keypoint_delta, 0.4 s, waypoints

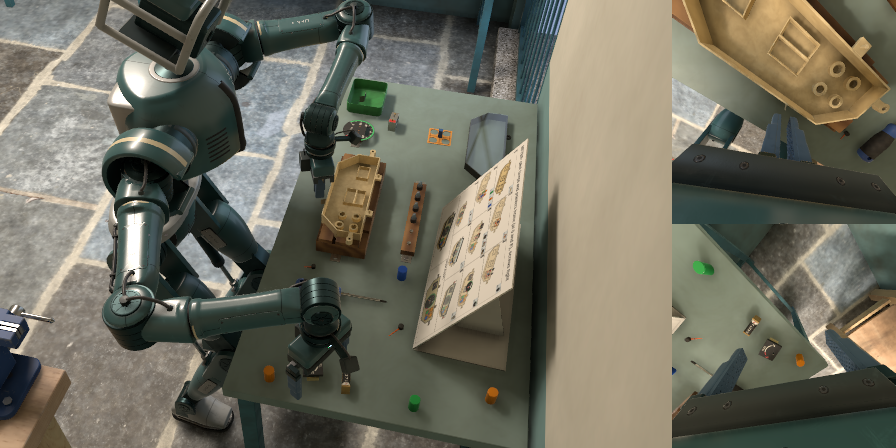R 0 1112 664, 0 100 1, -66 1 -75, 110. L -8 1165 1174, -1 100 -1, 19 -1 -98, 10. Base. Camera 1256, 2 74 68, 100 -3 0

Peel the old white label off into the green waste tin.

R500500500 L502533501
